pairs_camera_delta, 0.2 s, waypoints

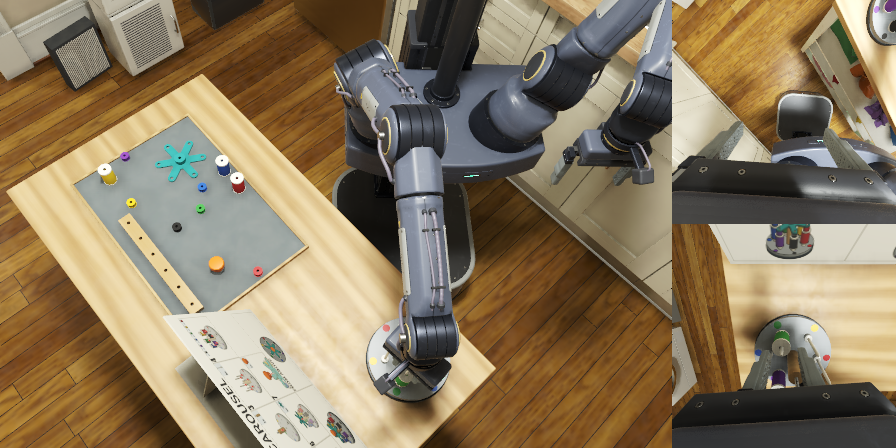R 134 269 1060, -5 45 89, -73 -63 28, 37. L 472 -87 1068, -5 45 89, -100 -1 -5, 110. Base. Camera 1185, 5 -45 -89

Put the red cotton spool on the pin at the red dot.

R: position x=-47 y=-67 z=+0 rotation rx=-0.1 ry=+0.1 rz=-0.4 grip=+8 | L: position x=+0 y=+0 z=+0 rotation rx=+0.1 ry=+0.0 rz=-0.1 | base forward=+0 left=+0 turn_left=+0.1
